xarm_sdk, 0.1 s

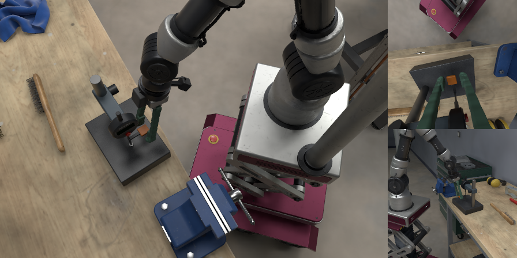R 397 209 89, 17 21 -96, -77 64 1, 38. Camera 191 518 907, 10 -38 -92, -96 -27 1
arm.set_servo_cartesian([396.8, 209.2, 89.3, 179.4, 15.6, -129.9])
arm.set_gripper_position(339)

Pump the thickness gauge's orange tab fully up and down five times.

arm.set_servo_cartesian([400.4, 213.6, 81.7, 179.6, 15.9, -129.9])
